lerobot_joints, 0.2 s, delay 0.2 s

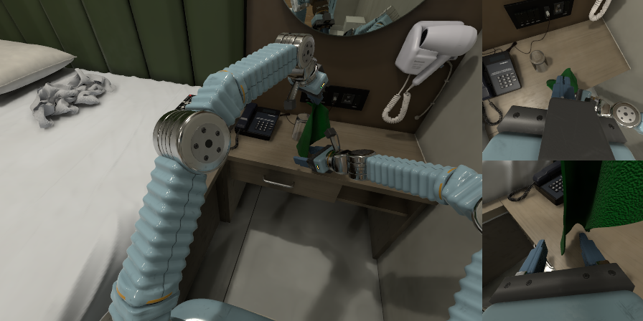R joints 11 48 28 90 42 9 75, 701 -5 51, 57 65 -50, 80 -58 15, 63. L joints -21 43 4 50 -14 53 -11, 726 0 260, 57 -35 -74, -53 -85 0, 2. Torso joints 183. Camera 53 25 592, 70 22 -68, 31 -95 0
{"right_j1.pos": 11.4, "right_j2.pos": 47.6, "right_j3.pos": 27.6, "right_j4.pos": 90.5, "right_j5.pos": 42.1, "right_j6.pos": 8.6, "right_j7.pos": 75.0, "right_grip.pos": 67, "left_j1.pos": -20.7, "left_j2.pos": 43.3, "left_j3.pos": 3.9, "left_j4.pos": 49.7, "left_j5.pos": -14.0, "left_j6.pos": 53.4, "left_j7.pos": -10.8, "left_grip.pos": 2, "t1.pos": 182.9}

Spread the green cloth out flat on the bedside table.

{"right_j1.pos": 9.8, "right_j2.pos": 48.4, "right_j3.pos": 26.5, "right_j4.pos": 88.9, "right_j5.pos": 42.0, "right_j6.pos": 8.6, "right_j7.pos": 75.8, "right_grip.pos": 67, "left_j1.pos": -20.7, "left_j2.pos": 43.3, "left_j3.pos": 3.9, "left_j4.pos": 49.7, "left_j5.pos": -13.9, "left_j6.pos": 53.4, "left_j7.pos": -11.0, "left_grip.pos": 0, "t1.pos": 183.0}
